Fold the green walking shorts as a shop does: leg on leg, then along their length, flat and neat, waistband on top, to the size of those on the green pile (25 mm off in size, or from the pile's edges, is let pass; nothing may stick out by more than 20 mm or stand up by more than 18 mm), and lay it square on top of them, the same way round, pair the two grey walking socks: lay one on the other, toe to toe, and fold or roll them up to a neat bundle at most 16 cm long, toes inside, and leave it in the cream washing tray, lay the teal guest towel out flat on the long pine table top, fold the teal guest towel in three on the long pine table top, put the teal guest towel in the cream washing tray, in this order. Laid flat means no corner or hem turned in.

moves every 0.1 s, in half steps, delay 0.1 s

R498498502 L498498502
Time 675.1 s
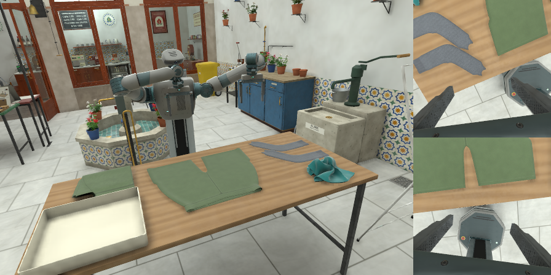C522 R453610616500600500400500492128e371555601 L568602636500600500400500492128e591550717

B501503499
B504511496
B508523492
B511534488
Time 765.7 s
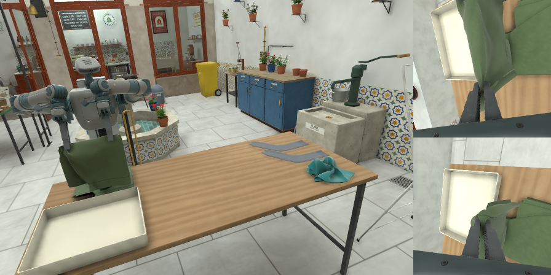C522 R335606498516589458468545583010e250564565 L379606515516589458469545583008e397563622

hold
hold
hold
hold
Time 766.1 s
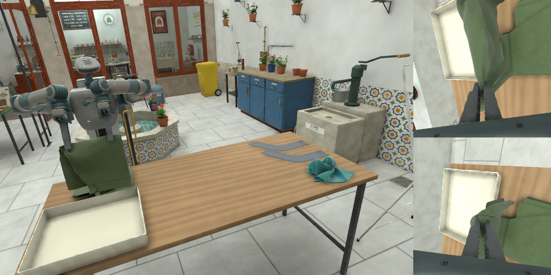C522 R335606498516589458468545583010e250564565 L379606515516589458469545583008e397563622

hold
hold
hold
hold
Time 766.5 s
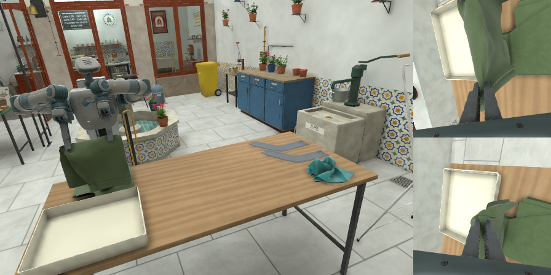C522 R335606498516589458468545583010e250564565 L379606515516589458469545583008e397563622

hold
hold
hold
hold
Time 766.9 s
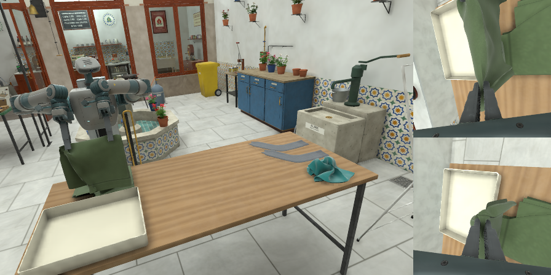C522 R335606498516589458468545583010e250564565 L379606515516589458469545583008e397563622

hold
hold
hold
hold
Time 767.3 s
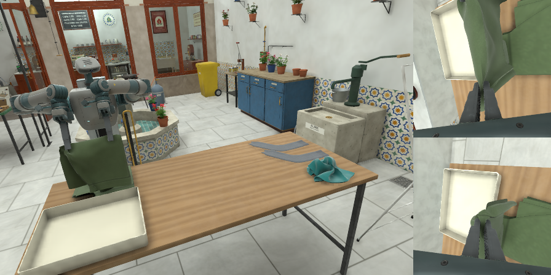C522 R335606498516589458468545583010e250564565 L379606515516589458469545583008e397563622

hold
hold
hold
hold
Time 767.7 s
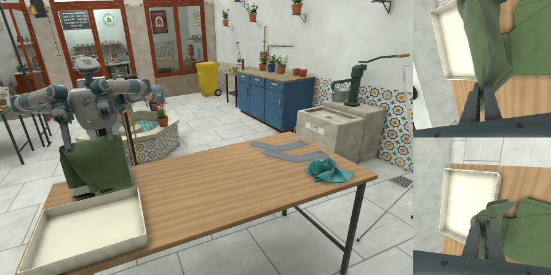C522 R335606498516589458468545583010e250564565 L379606515516589458469545583008e397563622

hold
hold
hold
hold
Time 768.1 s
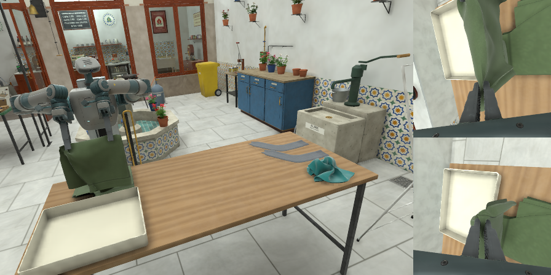C522 R335606498516589458468545583010e250564565 L379606515516589458469545583008e397563622

hold
hold
hold
hold
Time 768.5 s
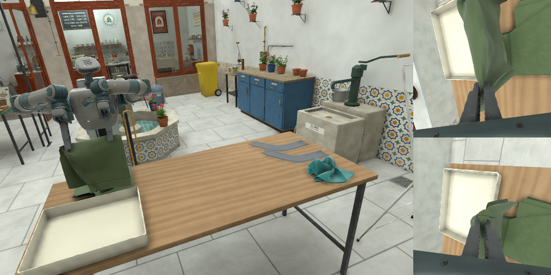C522 R335606498516589458468545583010e250564565 L379606515516589458469545583008e397563622

hold
hold
hold
hold
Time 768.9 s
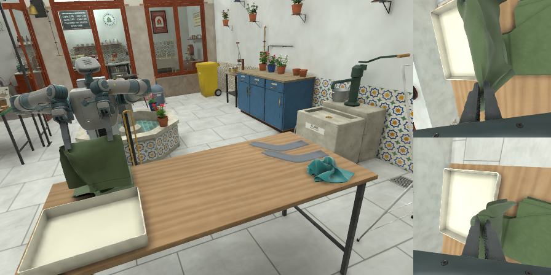C522 R335606498516589458468545583010e250564565 L379606515516589458469545583008e397563622

hold
R506482482492500497500 L505482484492500497500
R513468463484500495500 L513468465484500495500
R521454448479500492500 L519454447479500492500
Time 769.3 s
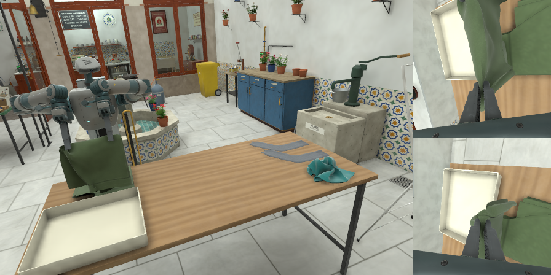C522 R335606498516589458468546583010e250563565 L379605514516589457469546583008e397563622

R523454442475500490500 L523454440475500490500
R526466436473500490500 L524466434473500490500
R526482430471500489500 L526482430471500487500
R527496426469500487500 L529496426469500487500e485524483
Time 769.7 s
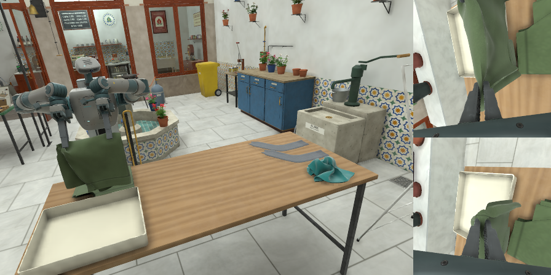C522 R339599488520583447470556577010e253562566 L382599505520583447471556577008e394562620

R529504424469500487500 L529504424469500487500e485526485
R529506424469500487500 L529504424469500487500e482532480
R526506430471500489500 L526506428469500489500e484536480
R519516449477500492500 L519516449475500492500
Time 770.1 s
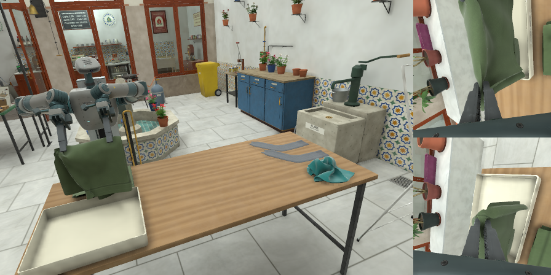C522 R344600476525572435474569567010e256566565 L387600493525572435475569567008e392565618

R511530471482500494500 L511530471482500494500
R505542488 L505542488
R500548498492500497500 L502546496492500497500
R500548500 L500548500
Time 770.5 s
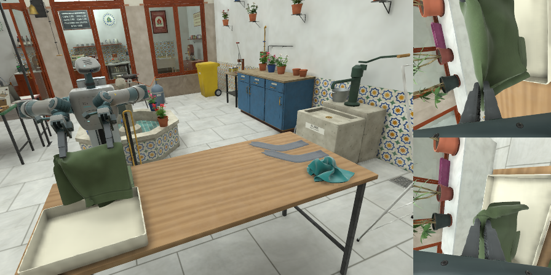C522 R346604469527564428477577559010e257571565 L390604485528564428478577560008e392570617

R500548500494500497500 L500550500494500497500
R500550500 L500548500
R500548502496500498500 L500548502494500497500
R493538513496500498500 L495538514
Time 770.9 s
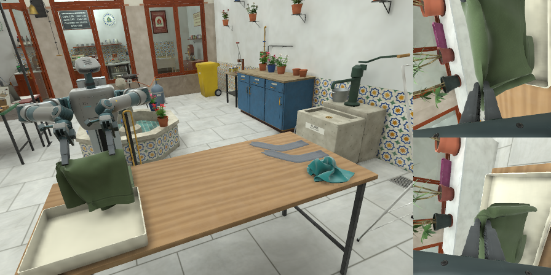C522 R347612468528561426478579557010e255576563 L390612485528561426478579557008e394575617

R488526527496500498500 L490524527
R485516539496500498500 L485516539496500500500
R484510543 L482510543
R482510543498500500500 L484512545496500498500e528502519
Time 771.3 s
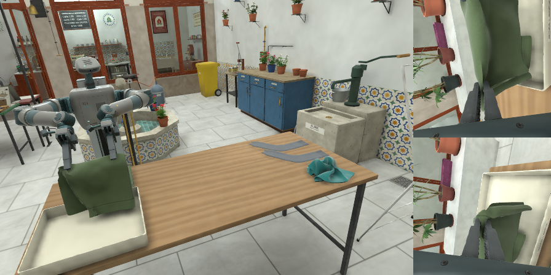C522 R345618471529559425479580556010e250578562 L389617487529560425479580556008e398578619

R484512543498500500500 L484512543
R482512543496500500500 L484512543
R484512543 L484512543498500500500
R484512541498500498500 L484510541498500500500
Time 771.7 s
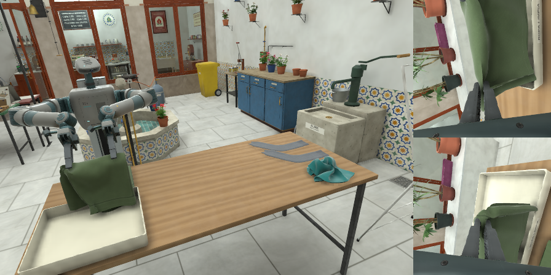C522 R343620477529558424479581554010e244579561 L386620494529558424480581554008e404577622

R485512539 L485512539
R485512537 L487512537
R485512535e484500499 L487512535
R487512535 L487512535
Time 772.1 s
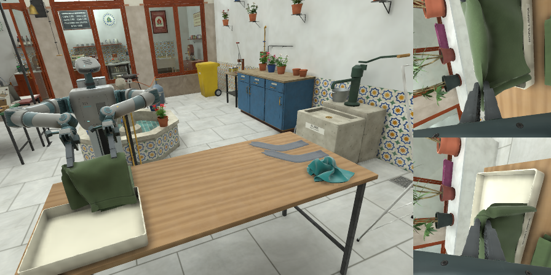C522 R341622483529557423480582554010e239579560 L384622500529557424480582554008e407578625

R487512535 L487512535
R487512535 L487512535
R487512535 L487512535
R487514535 L487512535e511504509
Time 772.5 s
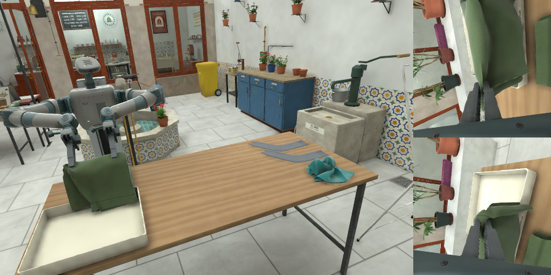C522 R339625489530557423480582554010e236579560 L382624505529557423480582554008e410579627

R487512533 L487512533e509500509
R490508523 Le506502505
L495504516
hold
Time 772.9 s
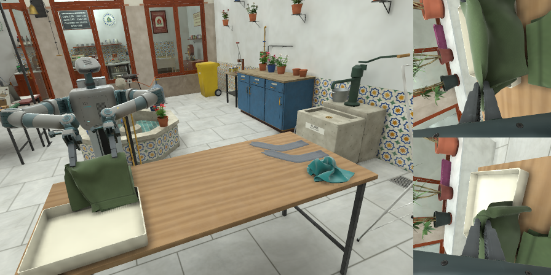C522 R337627493530557424480582554010e233580560 L380627510529557423480582554008e412579629

R498498504
hold
hold
hold
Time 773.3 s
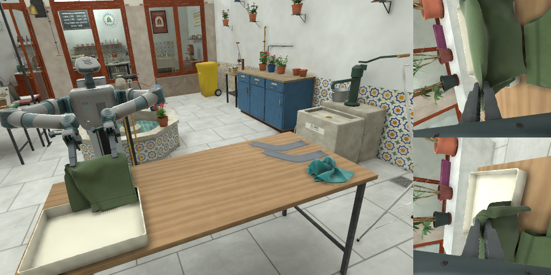C522 R337627494529557424480582554010e233580560 L380627510529558424480582554008e412579629

hold
hold
hold
L498496502498500500500
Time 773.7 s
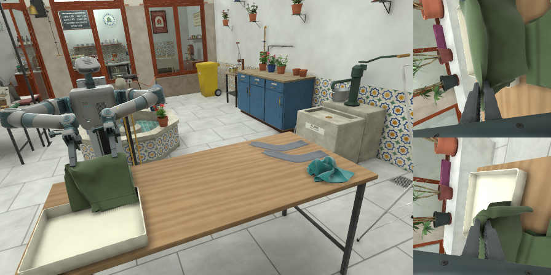C522 R337627494529557424480582554010e233580560 L380627510529558424480582554008e412579629

hold
hold
L500496502
hold
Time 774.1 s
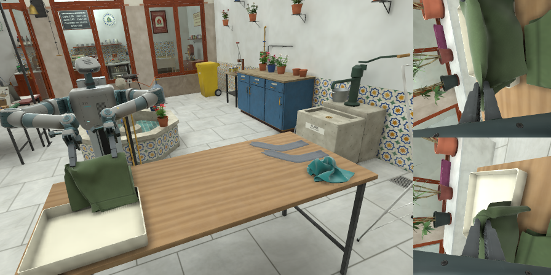C522 R337627494529557424480582554010e233580560 L380627510529557423480582553008e412580629

hold
hold
hold
hold
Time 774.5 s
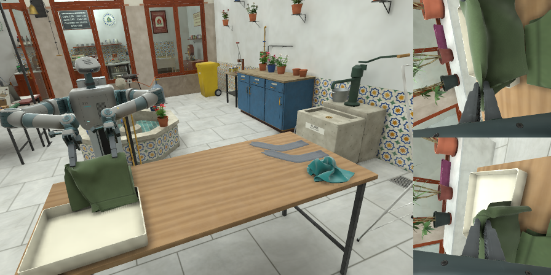C522 R337627494529557424480582554010e233580560 L380627510529557423480582553008e413580629

hold
hold
hold
hold
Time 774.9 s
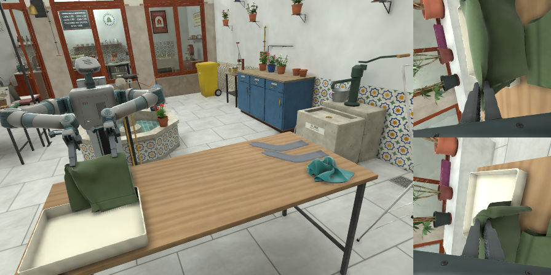C522 R337627494529557424480582554010e233580560 L380627510529557423480582553008e413580629

R495504512 L495504512
R492510519498500500500 L492510519
R490516527 L490516527
R489516529 L487516529
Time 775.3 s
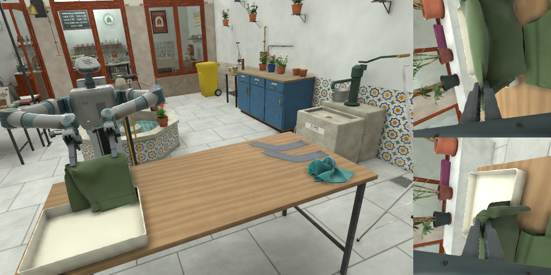C522 R336628494529557424480582554010e233580559 L380627511529557423480582553008e413580630

R489516531 L489518531498500500500
R487518531 L489518531
R487518531498500500500 L489518531
R487518531 L487518531
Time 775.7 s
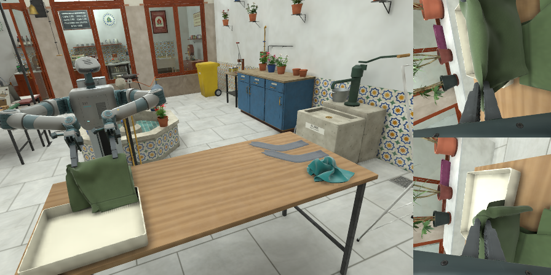C522 R335631499530557423480582553010e231582559 L378631516529557423480582553008e415582631

R487518529 L487518531498500498500
R489518529 L489518529
R489518529 L487518529
R487520531 L489520529e506510505
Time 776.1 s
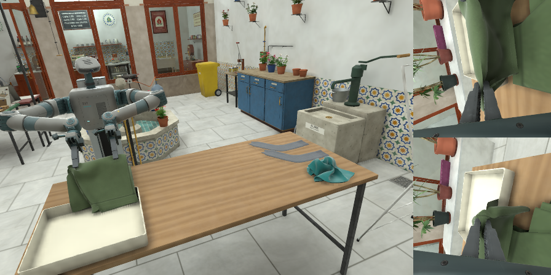C522 R333634503530556423480583552010e229584559 L377634520529556423480583552008e416584632

R487522531 L489522531e506510505
R487522531 L489522531
R487522531 L489522531
R487522529 L489522531
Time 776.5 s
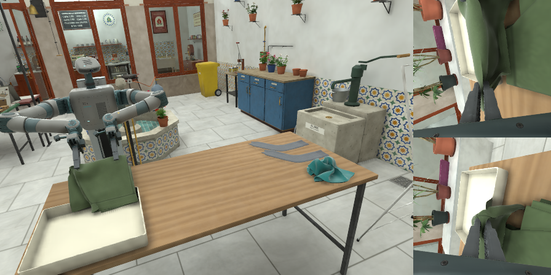C522 R332637508530556423480583552010e227586559 L375637524530556422481583552008e417585633

R489522529 L489524531
R489522529 L487522529
R487522531 L487522529
R487524531e498510500 L487522529
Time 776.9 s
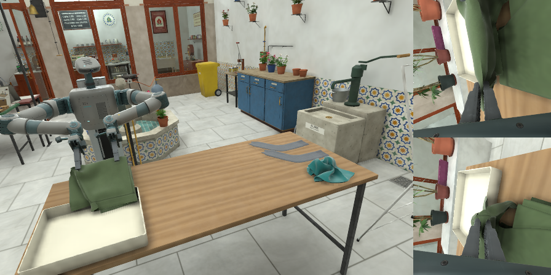C522 R330642513530556423480583552010e226589559 L373642529530556422480583552008e418588634

R487524531e498510500 L487524531
R489522531 L489522531
R489522529 L489522531
R489522529 L489520529
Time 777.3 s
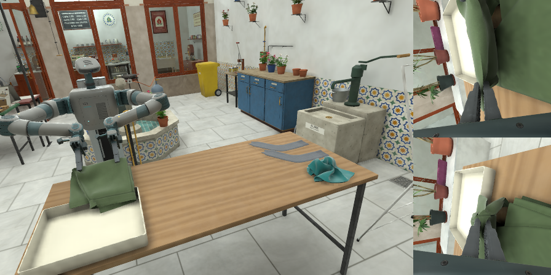C522 R328646517530556423480583552010e225590559 L371646534530556422481583552008e419591634

R490516521 L492516521
hold
L497502506
Le498498498
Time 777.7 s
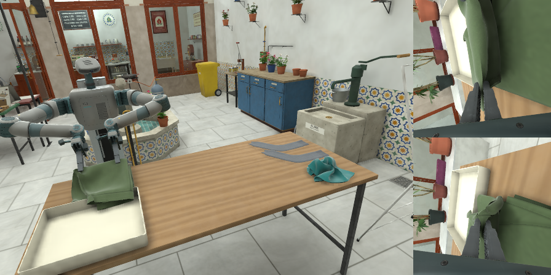C522 R327649521530556423480583552010e225592559 L370649537530556422480583552008e420593635

hold
hold
hold
hold
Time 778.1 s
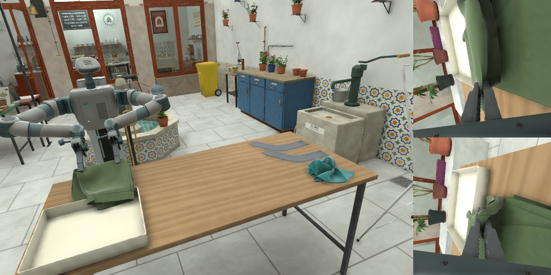C522 R326649521530556423480583553010e225592559 L370649537530556422480583552008e419592635

hold
hold
hold
hold
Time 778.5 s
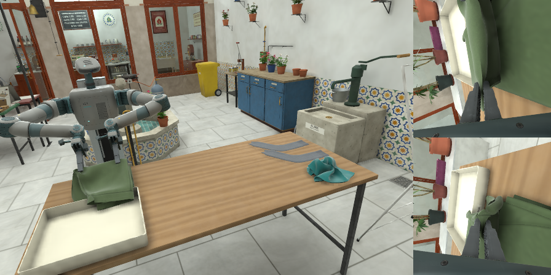C522 R326649521530556423480583553010e225592559 L370649537530556422480583552008e419592635

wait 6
R497502512 L497504512
R494508522 L494510522
R491514529 L491514529
R489516531 L491516531
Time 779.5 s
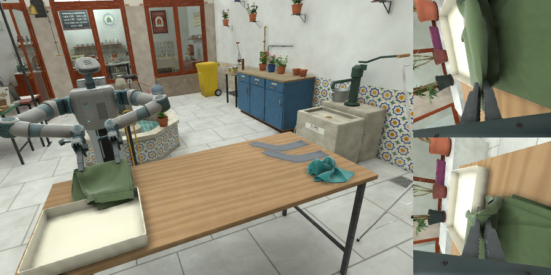C522 R326650522530556423480583552010e225593559 L370650539530556423480583552008e420593635

R489518531 L489516531
R489518531 L489516533
R491518533 L489516533
R489518533 L489518533e502512502
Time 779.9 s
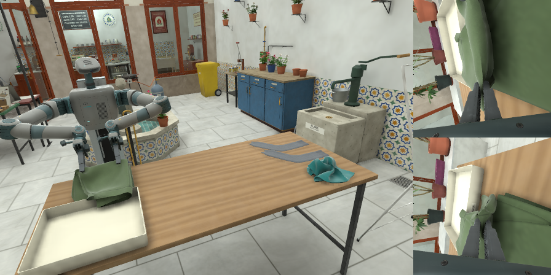C522 R325653527530556423480583552010e225595559 L368653544530556422480583552008e420595636

R489518533 L491518531e502512502
R489516531 L489518531e504508502
R489518531 L491516531
R491518531 L491516533
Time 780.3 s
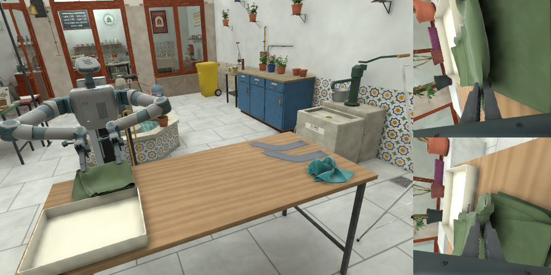C522 R323656532530556423480583552010e225597559 L367656548530556422480583552008e421597636

R489518531 L491516533
R489518533 L489518533
R489518533 L489518531
R489518533 L489520531
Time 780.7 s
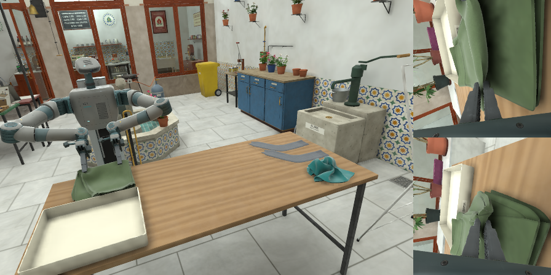C522 R322659536530556423480583552010e225600559 L366659553530556422480583552008e421599637

R491518531 L489518531
R489518531 L489518533
R489518533e506512501 L489518533
R489518533 L489518533
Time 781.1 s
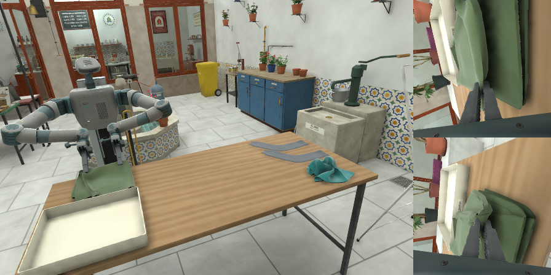C522 R320663541530556423480583552010e226603559 L364662558530556422480583552008e421602637

R489518531 L489518531
R489518529 L489520529
R489520529 L489522529
R490520527 L490520527
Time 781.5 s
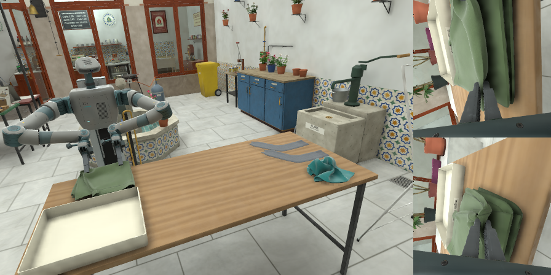C522 R319666546530556423480583552010e227606559 L362666563530556422480583552008e421606637

R492514521
L495506514
hold
hold
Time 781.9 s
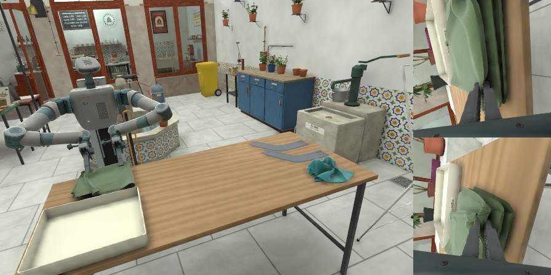C522 R318668549530556423480583552010e227608560 L361668565530556422481583552008e420608637

L498498502
hold
R497498506502502500500 L498498504502502502500
R493498515504504500500 L495498512506504503500
R490496525508506503500 L492496517508506503500e509482507
R487496531510506503500 L490496521510506503500
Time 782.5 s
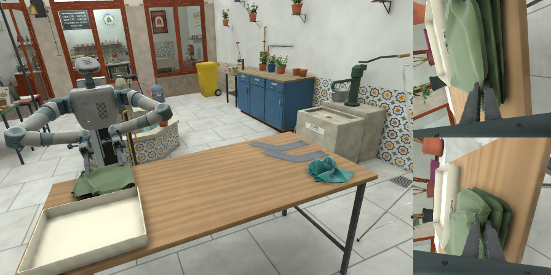C522 R317668550529557423480582554010e228609560 L361668566528557423480582554008e421608638

R485496533510506505500 L490496523510506503500
R485498533512506505500 L490496523512506503500
R487498533512508505500e512494497 L490496523512506503500
R487496533512508503500e520486500 L490496523512506503500
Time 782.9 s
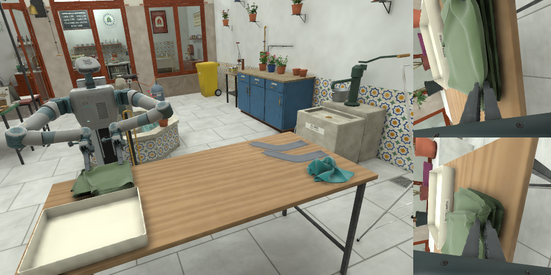C522 R315668555525562426480579559010e229609560 L359668569525562425481579559008e422605638

R487496533510508503500e522478498 L490498523512508505500
R485496533510508505500e520472496 L488498523512508505500
R487496529510506505500e516478497 L490498519
Re512484499 L493496513506504503500
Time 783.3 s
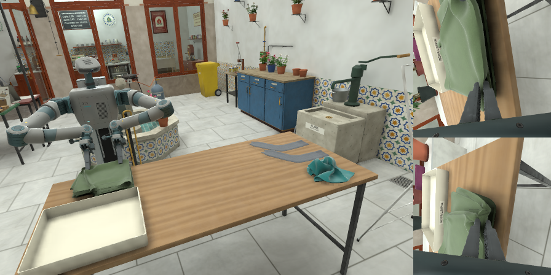C522 R313668560521566428482575564010e232606559 L358668573520567428482574564008e424603640

hold
hold
hold
R498494504500500498520e502488500 L500494502500500500522
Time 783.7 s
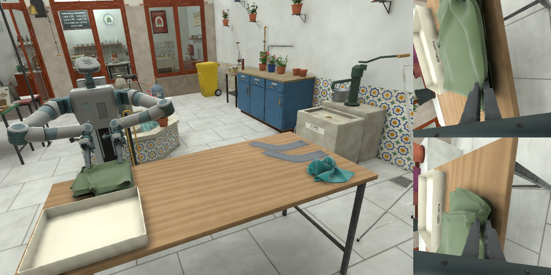C522 R313668561519568430482573566010e234604559 L357668574519568429482573566008e424602641

R497490506e504476498 L498490504
R495482514e510456497 L497482512
R494476522e518446498 L494476522
R492470527e528432500 L491472529e504490502
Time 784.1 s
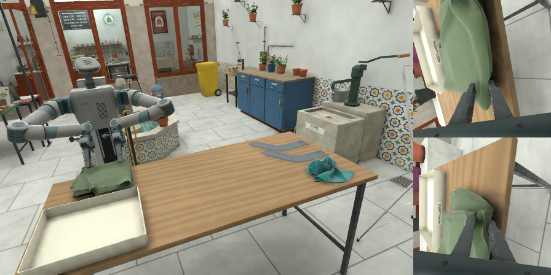C522 R312666562520568430482573566030e234601559 L357666574519568429482573566030e424601641

R491470531e532428503 L491470531e496482498
R491468531e534426505 L491470531e498484498
R489468529502500502496e526438506 L491468529502500500496
R486464521512498505500 L496466526512498503500
